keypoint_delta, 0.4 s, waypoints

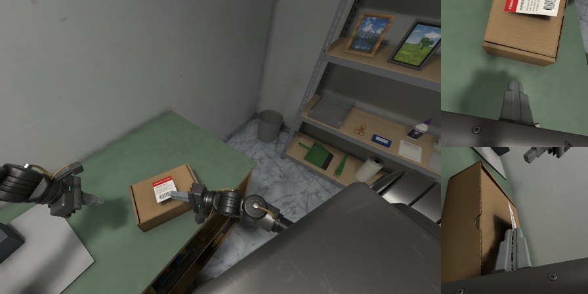R -167 610 315, -96 15 23, -11 -97 20, 0. L -392 554 262, 37 90 21, 47 1 -88, 0. Base. Head -30 48. Camera 1519, 0 74 67, 100 0 0

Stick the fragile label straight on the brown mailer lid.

R501508497500505499499496501 L500500500502500496498500504 B500500500 E500500
